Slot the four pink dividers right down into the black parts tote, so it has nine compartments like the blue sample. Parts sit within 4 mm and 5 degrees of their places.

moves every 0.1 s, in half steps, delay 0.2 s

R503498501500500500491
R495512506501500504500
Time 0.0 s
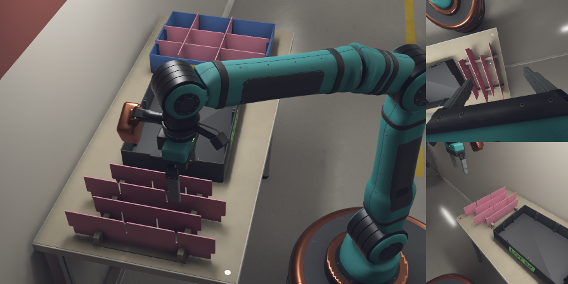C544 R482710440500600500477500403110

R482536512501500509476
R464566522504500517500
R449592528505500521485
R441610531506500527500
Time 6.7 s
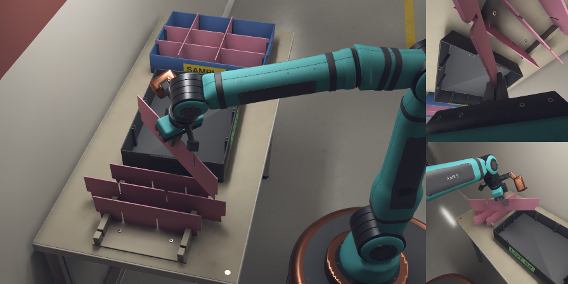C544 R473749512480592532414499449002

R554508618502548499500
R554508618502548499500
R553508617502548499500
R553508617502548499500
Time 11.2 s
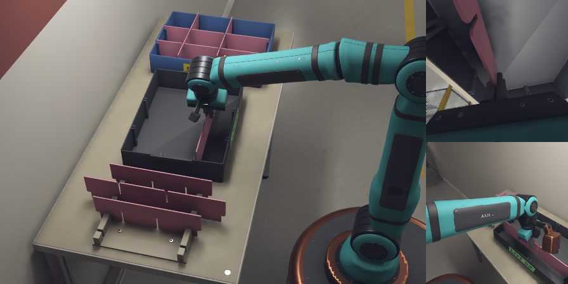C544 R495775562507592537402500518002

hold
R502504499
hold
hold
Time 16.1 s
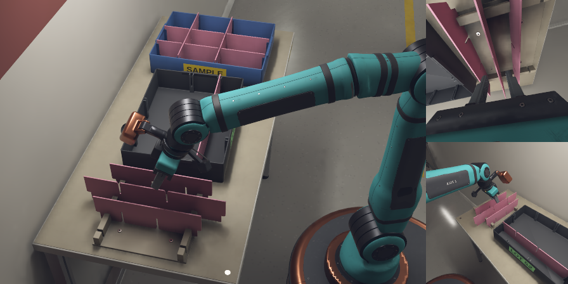C544 R462758482463593508477500403038

hold
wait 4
R497522502
R489548502
R481574504
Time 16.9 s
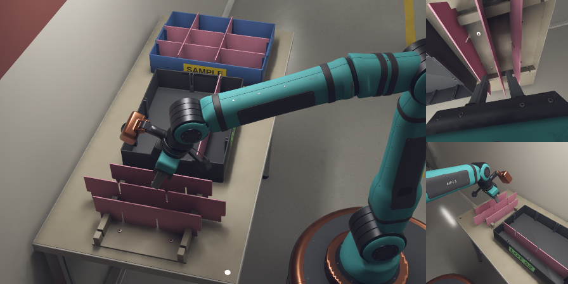C544 R462758482463593508477500403038

R475580505
R476572507500500500500
R480560506
R488538503
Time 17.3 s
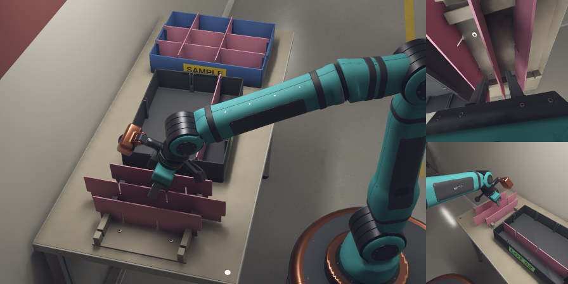C544 R458772483464593508477500403038

R492524503
R497510502
hold
hold
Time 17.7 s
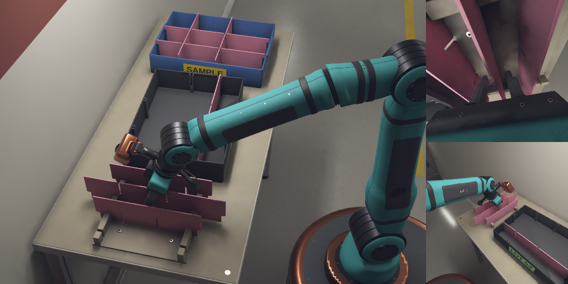C544 R456777483464593508477500403038

R503498501500500500462
hold
hold
hold
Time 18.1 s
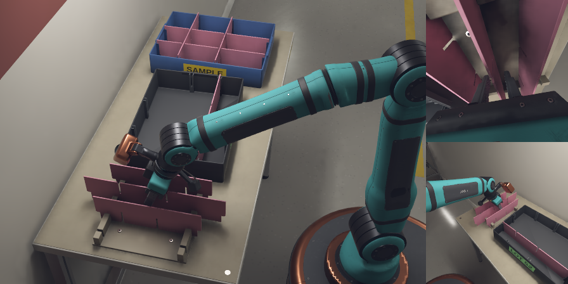C544 R456778483464593508477500403010

hold
hold
R500474500
R501446502
R502406503
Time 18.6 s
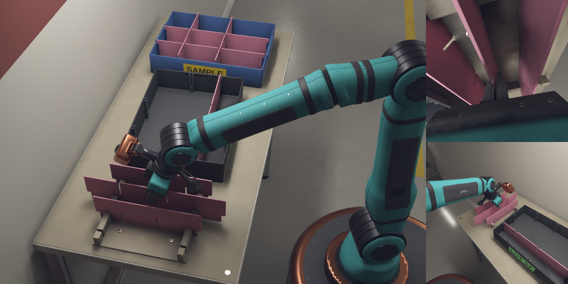C544 R456777483464593508477500403002

R504380509500496500500
R506376527500484500500
R509390549500470500500
R511420570500458500500
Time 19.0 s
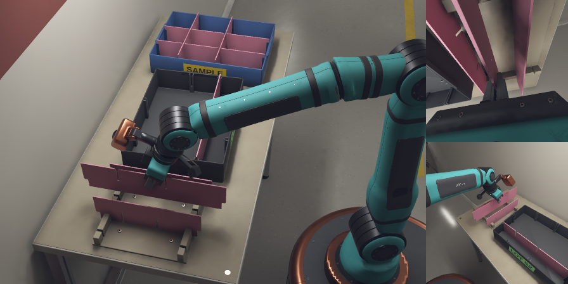C544 R456760485464593507480500402002

R515446579500454500500
R515470582500452500500
R516482584500452500500
R515490582500452500500
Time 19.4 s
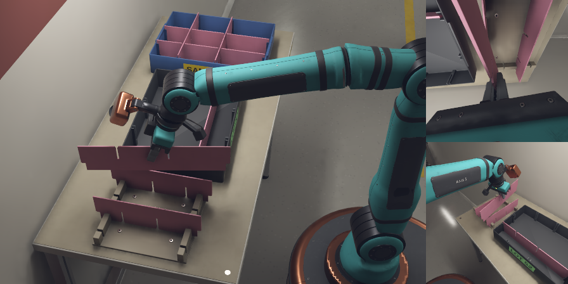C544 R458749497463593498506500400002

R516498584500452500500
R517502582500452500500
R517506582500452500500
R517506582500450500500
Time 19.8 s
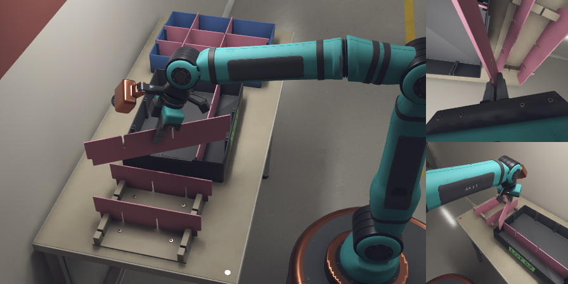C544 R461748511465593487534500406002

R517506582500450500500
R517506582500450500500
R517506582500452500500
R517506582500452500500
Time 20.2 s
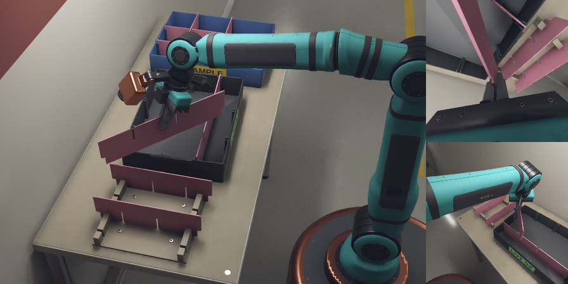C544 R464750525470593477560500420002

R517508582500452500500
R519506581500452500500
R519506581500452500500
R520506583502450499500
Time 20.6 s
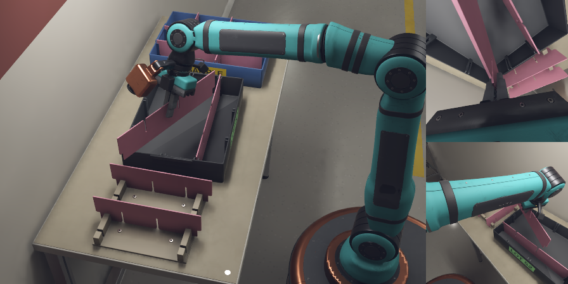C544 R466751539478593470580500441002

R520506583502452499500
R519506577502454499500
R515504568500460500500
R512502553500468500500
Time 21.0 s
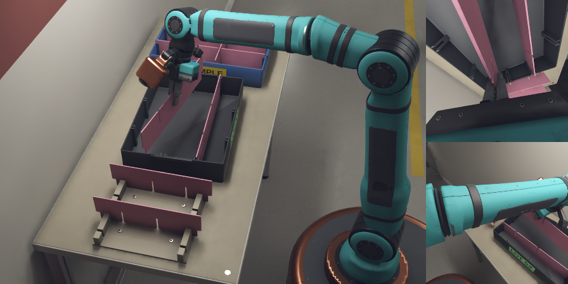C544 R470753554487593465594500466002

R509502538499478498500
R507500522501488497500
R504498509502494499500
R503498501
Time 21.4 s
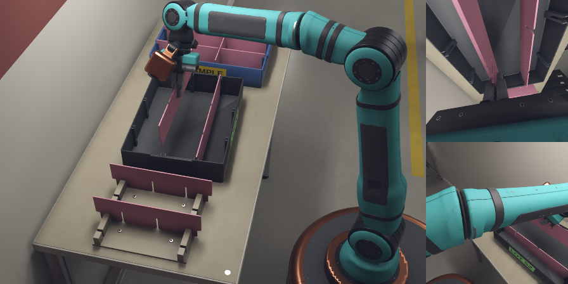C544 R471753561493593463598500481002

hold
hold
hold
hold
R501498494
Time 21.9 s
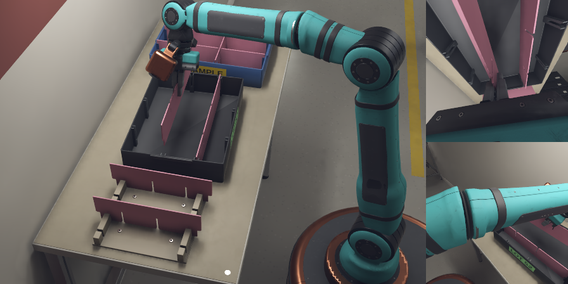C544 R471754562493593463598500482002

hold
hold
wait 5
R502504499503500501500
R500514500504500499500
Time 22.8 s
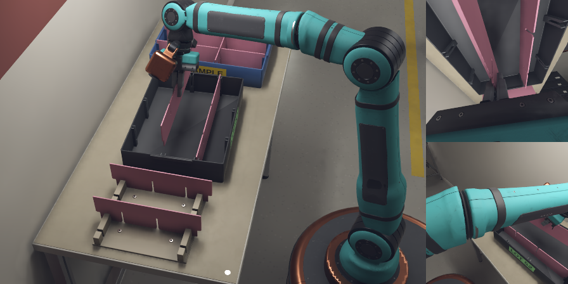C544 R471754561493593463598500482002

R500526500507500500500
R500536500
R502542499
R502544499
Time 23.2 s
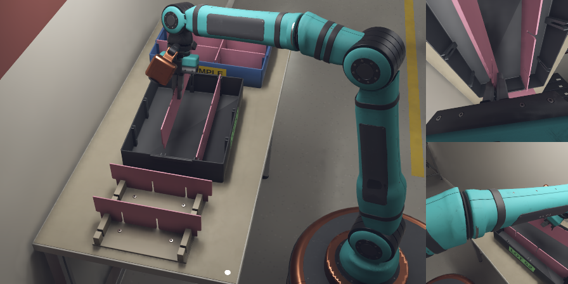C544 R471758562494594466598500482002

R502538499
R501528497
R501516494
R500508490
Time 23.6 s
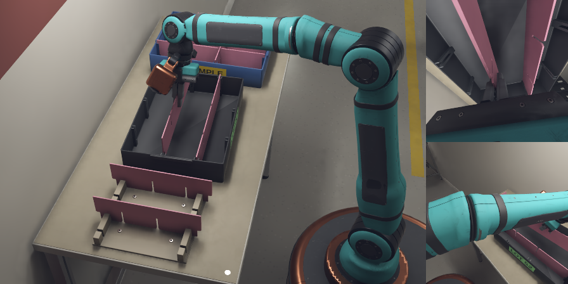C544 R471765562494594466598500482002

R502506492497500499500
R501510494496500501500
R502518499494500502500
R501524502
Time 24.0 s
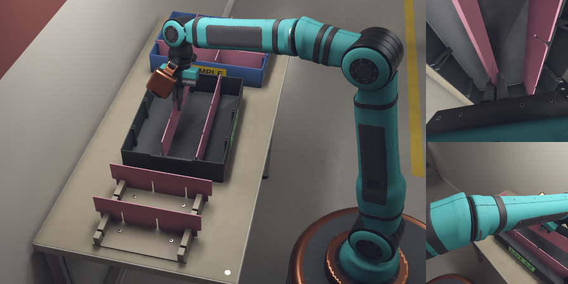C544 R471767561493593465598500482002

R503530501
R503534501
R502536499
R502534499
